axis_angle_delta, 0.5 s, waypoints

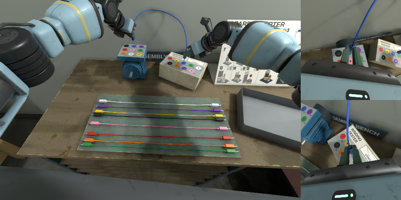R 766 -121 999, 53 45 -72, 65 -76 1, 11. L 814 159 1058, 66 -26 -71, -37 -93 0, 11. Base. Camera 170 7 1347, 63 6 -77, 9 -100 0

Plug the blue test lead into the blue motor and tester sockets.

right position: -0.1 -0.1 -0.5; rotation: -0.63 0.77 0.11 0.1; gripper: 0.0
left position: 0.0 0.1 -1.1; rotation: 0.36 0.91 -0.22 0.1; gripper: 0.0
base: 0.0 0.0 0.0
